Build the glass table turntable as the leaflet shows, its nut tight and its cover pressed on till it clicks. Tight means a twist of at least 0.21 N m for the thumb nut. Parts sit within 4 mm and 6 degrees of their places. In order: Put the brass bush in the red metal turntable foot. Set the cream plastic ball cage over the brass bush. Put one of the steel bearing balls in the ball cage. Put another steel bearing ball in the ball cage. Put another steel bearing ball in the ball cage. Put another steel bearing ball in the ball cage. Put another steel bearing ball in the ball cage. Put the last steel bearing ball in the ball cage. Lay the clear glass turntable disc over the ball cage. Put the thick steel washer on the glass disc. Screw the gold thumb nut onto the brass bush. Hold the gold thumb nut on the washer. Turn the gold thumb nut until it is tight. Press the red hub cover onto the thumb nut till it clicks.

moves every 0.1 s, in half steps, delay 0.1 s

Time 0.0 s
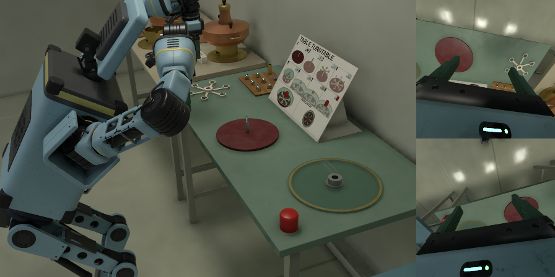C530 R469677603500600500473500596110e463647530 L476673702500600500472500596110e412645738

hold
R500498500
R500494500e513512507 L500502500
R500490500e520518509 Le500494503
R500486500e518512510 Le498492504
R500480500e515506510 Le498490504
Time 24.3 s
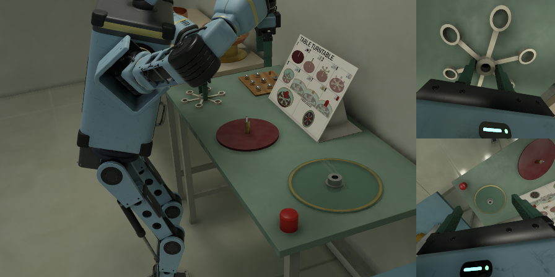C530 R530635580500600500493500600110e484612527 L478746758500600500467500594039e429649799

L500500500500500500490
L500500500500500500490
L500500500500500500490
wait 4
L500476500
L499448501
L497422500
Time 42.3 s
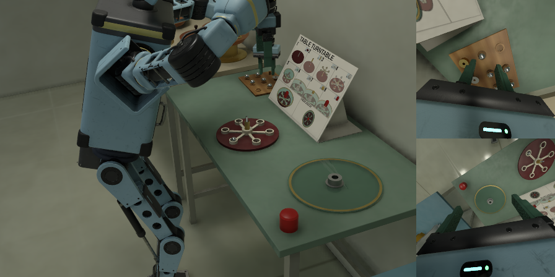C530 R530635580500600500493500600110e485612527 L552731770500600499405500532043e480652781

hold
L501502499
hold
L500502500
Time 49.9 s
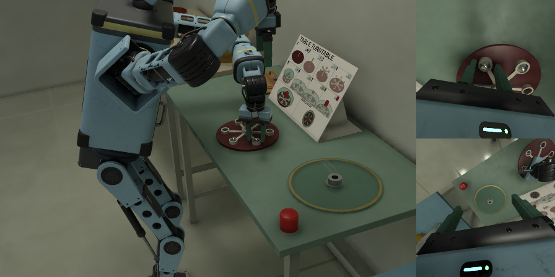C530 R530635580500600500493500600110e485612527 L528741649499600500405499532040e510662721

L502432520
L502424540500502500500
L501436565500512500500
L502460589500520500500
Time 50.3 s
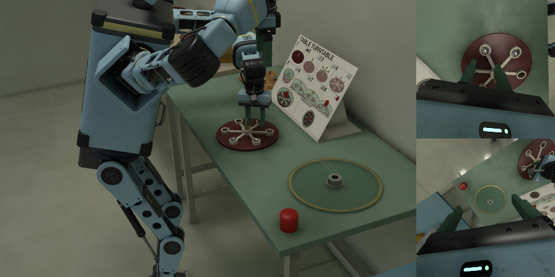C530 R530635580500600500493500600110e484612527 L529726658500600499407501536040e510653732

L505482601500520500500
L505494603500520500500
L503500605501520499500e465484585
L503502605501518499500e461484581
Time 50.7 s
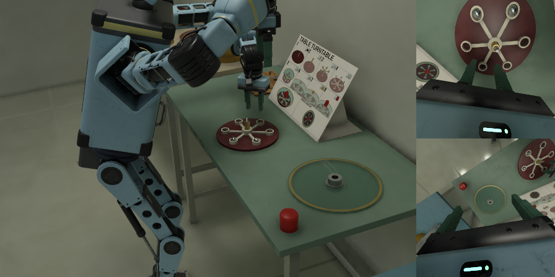C530 R530635580500600500493500600110e485612527 L530723681501600499413501550040e504649752

L505502603501518501500
L505500603501520501500
L503500605500520500500
L503502605500518500500
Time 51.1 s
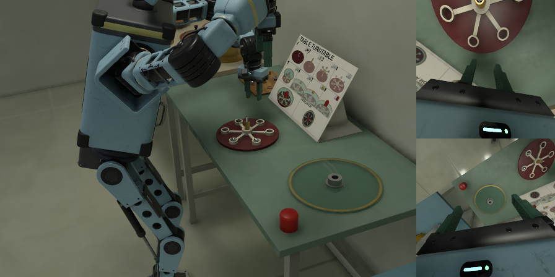C530 R530635580500600500493500600110e485613527 L531723704501600499422501562040e493648769

L506502605501518501500
L506500605501518501500e446490551
L505500603501518499500e445488547
L505500603501520499500
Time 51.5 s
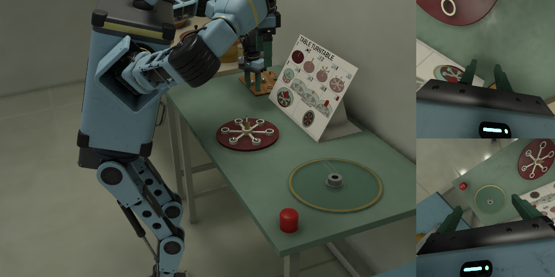C530 R530635580500600500493500600110e485613527 L532724727501600499431501572040e480646781

L505504603500520500500
L506506605500518500500
L506510605501518499500
L505514603503520500503
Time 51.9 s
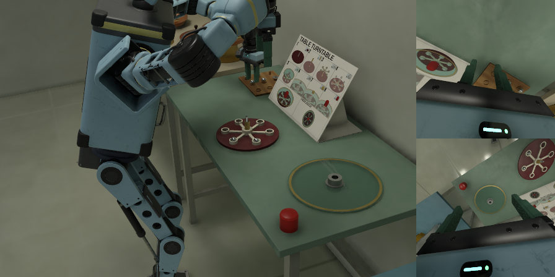C530 R530635580500600500493500600110e485612527 L533725750501600499442501582040e469646789

L503520602501520501500
L505524601500520500500e476502512
L505528595500518500500e483502508
L506528588501516499500e490508504
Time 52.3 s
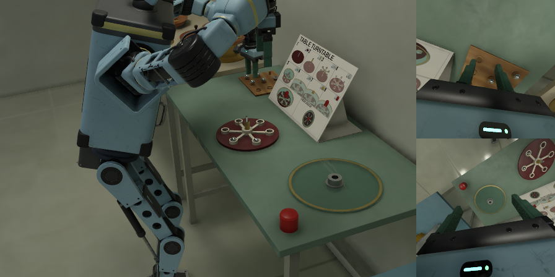C530 R530635580500600500493500600110e485613527 L534730772500600499455501589043e464647791

L504524565501514499500e496508501
L502516542501510499500
L501510521
L500504508
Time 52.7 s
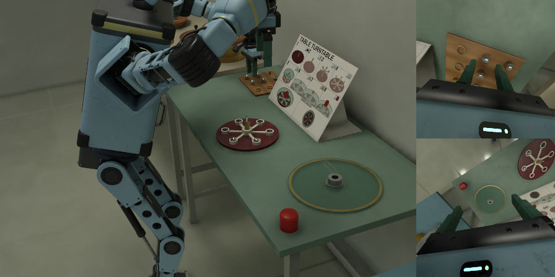C530 R530635580500600500493500600110e485613527 L535734782501600499462501592043e463649791

hold
hold
L500500500
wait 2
L501520499500500503500
L502540496
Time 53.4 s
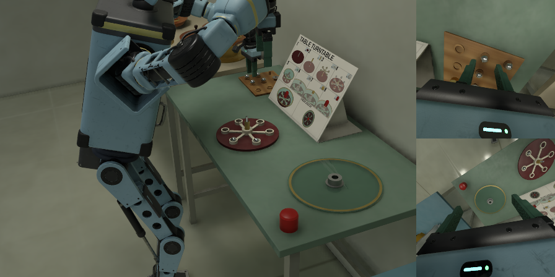C530 R530635580500600500493500600110e485612527 L535734783501600500462501592043e464650791

L502546496
L501540499
L500524500
hold
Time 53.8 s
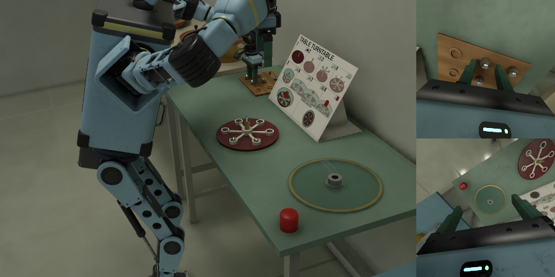C530 R530635580500600500493500600110e485613527 L535744782499600500462500592043e467653789

hold
L500500500500500500460
L500500500500500500460
L500500500500500500463
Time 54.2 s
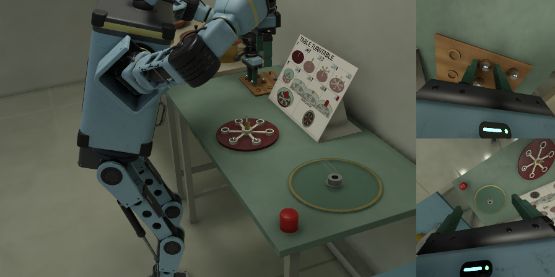C530 R530635580500600500493500600110e485612527 L535744782500600500462500592023e467653789

hold
hold
hold
L499478499
L497454494
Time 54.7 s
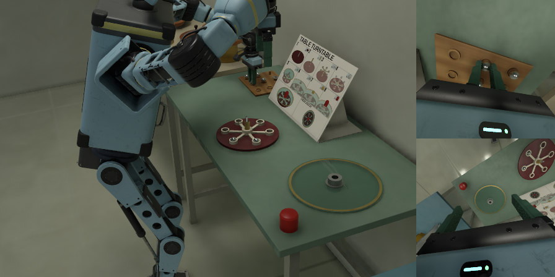C530 R530635580500600500493500600110e485613527 L535742782500600500462500592020e466652790

L492436474
L484434452
L478454427
L471478409
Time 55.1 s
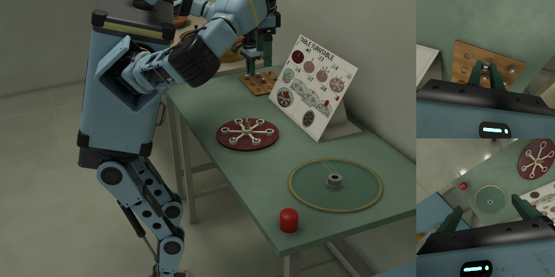C530 R530635580500600500493500600110e485612527 L532730772500600500462500592020e462648792

L468494400e506492497
L468498400e516492493
L468500400
L468500400
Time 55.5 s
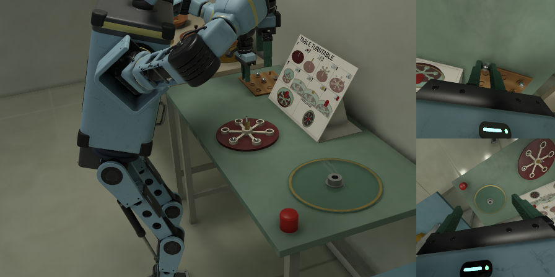C530 R530635580500600500493500600110e485613527 L524729750500600500462500592020e464647791

L470498399
L468500400
L470500402
L468498400e552502467
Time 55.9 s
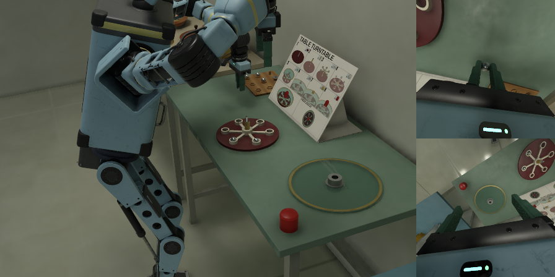C530 R530635580500600500493500600110e485612527 L518729728500600500462500592020e473649786

L468500403e556502460
L470500402e559508455
L468500400e561514448
L468498400e562514441
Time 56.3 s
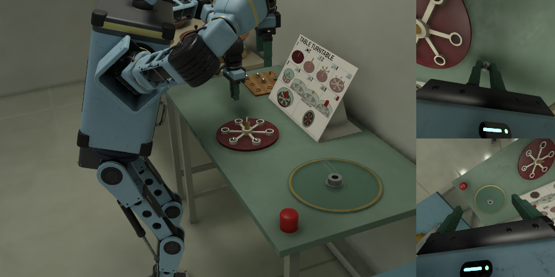C530 R530635580500600500493500600110e485612527 L511729706500600500462500592020e486650776

L470498402e561514434
L470500402e558516425
L470500405e553516422
L472500413e547516425
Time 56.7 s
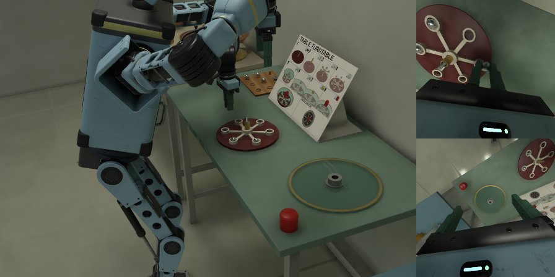C530 R530635580500600500493500600110e484612527 L504728685500600500462500592020e499654759

L480500436
L488498459
L495498477
L497500491
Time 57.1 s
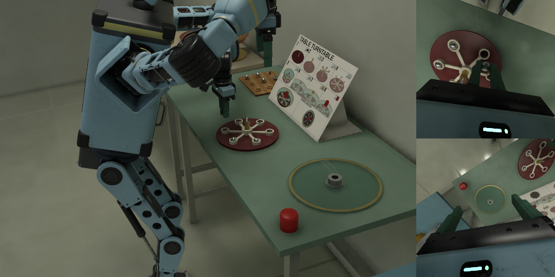C530 R530635580500600500493500600110e485612527 L501728674500600500462500592020e504656750

L499500499
L499500499
hold
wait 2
L500518500
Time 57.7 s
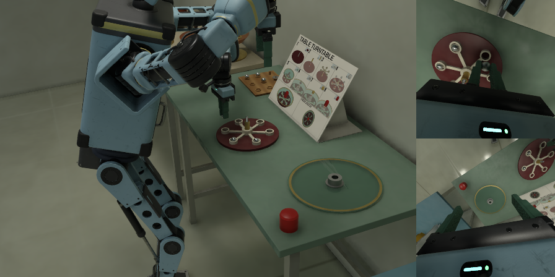C530 R530635580500600500493500600110e485613527 L500728674500600500462500592020e504656749

L500536500
L499546499
L500550497
L500544497
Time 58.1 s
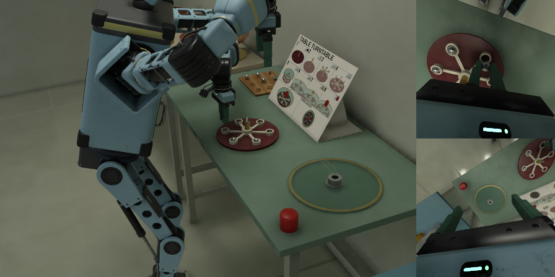C530 R530635580500600500493500600110e485613527 L500736674500600500462500592020e503662748

L500534500500500500520
L500518500
hold
hold
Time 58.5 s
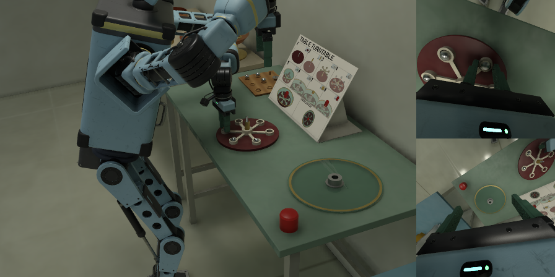C530 R530635580500600500493500600110e485613527 L500742673500600500462500592040e503664747

hold
hold
L501476501
L504454510
L515456541
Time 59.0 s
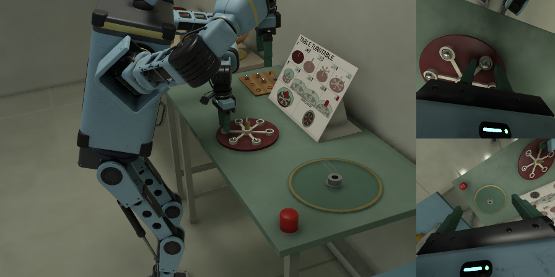C530 R530635580500600500493500600110e485613527 L501737674500600500462500592040e503661749

L525470573500498500500
L533484593
L537494600500498500500e449470582
L539500601500496500500e445472575
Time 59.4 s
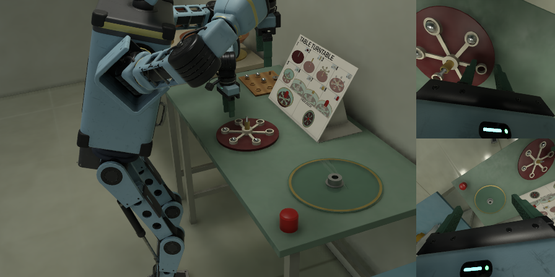C530 R530635581500600500493500600110e485613527 L508733693500600499460500592040e494655766

L539502601
L539502601500498500500
L539500601500498500500
L539500601500496500500
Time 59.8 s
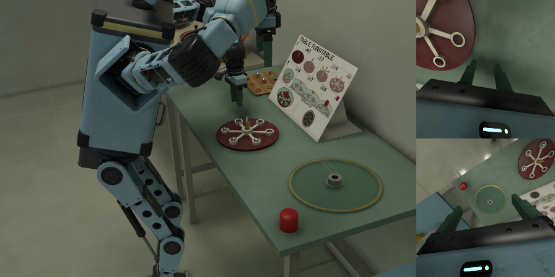C530 R530635580500600500493500600110e484612527 L516733715500600499459501591040e482651780

L539500601
L540500600501496499500
L541500601e468488522
L541500601
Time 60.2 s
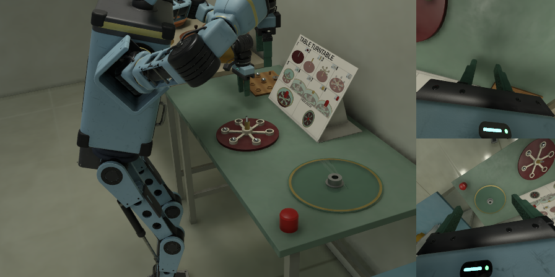C530 R530635580500600500493500600110e485612527 L525733738500600499456501590040e472649787

L540500600501498501500
L542500599500496500500
L541502601500496500503
L543502600
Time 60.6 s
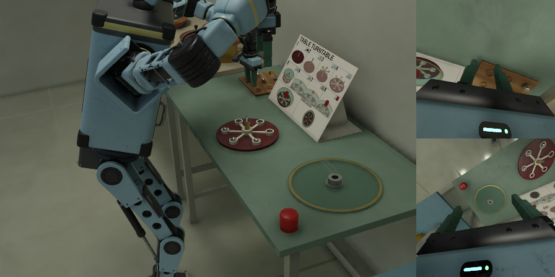C530 R530635580500600500493500600110e485613527 L534734760500600499454501589043e468649789

L544500599501498499500
L545502593501496499500
L545500584e530502482
L537500565
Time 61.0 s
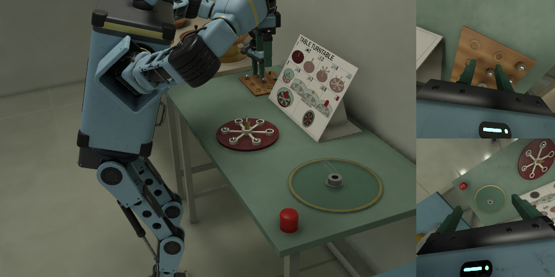C530 R530635580500600500493500600110e484612527 L544734780500600499453501588043e472650787

L529500542
L515504519501498501500
L507500507
L501498501
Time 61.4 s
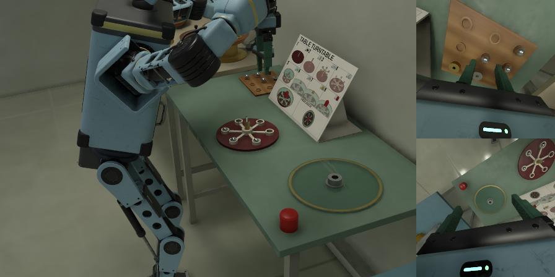C530 R530635580500600500493500600110e484612527 L548734786500600499452500588043e476651784

hold
hold
hold
L500522500
L500542500
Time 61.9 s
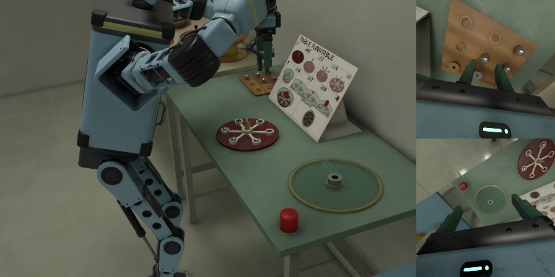C530 R530635580500600500493500600110e484612527 L548735786500600500452500588043e476652784

L500548500
L503538500
L501524499
L500508500501500499500
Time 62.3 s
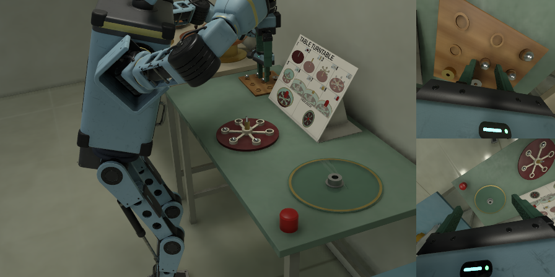C530 R530635580500600500493500600110e484612527 L548744786500600499452500588043e478656782

hold
L500498500500500500460
L500500500500500500460
L500500500500500500460
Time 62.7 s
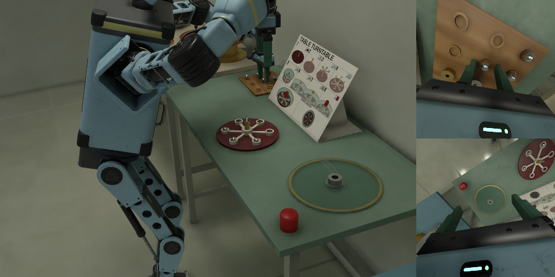C530 R530635580500600500493500600110e484612527 L548744786500600500452500588027e478656782

L499500501500500500473
hold
L500500500
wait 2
L500478500
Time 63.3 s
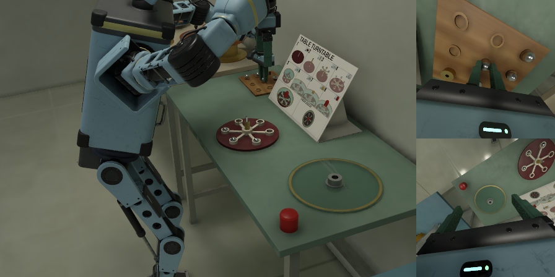C530 R530635580500600500493500600110e484612527 L548744786500600500452500588020e478656782

L499454499
L490434487
L479430470
L465452443
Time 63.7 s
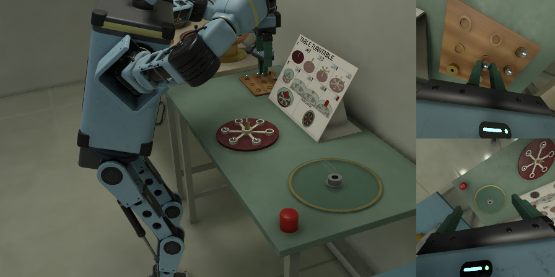C530 R530635580500600500493500600110e484612527 L547733784501600500452500588020e473650786

L454484420
L457500406e483488511
L466500400
L473500396
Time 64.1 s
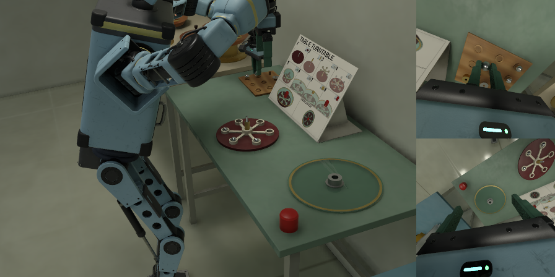C530 R530635581500600500493500600110e485613527 L538729767500600500452500588020e469647789

L480498395
L487500394
L491500395e543498473
L497500395e550498466
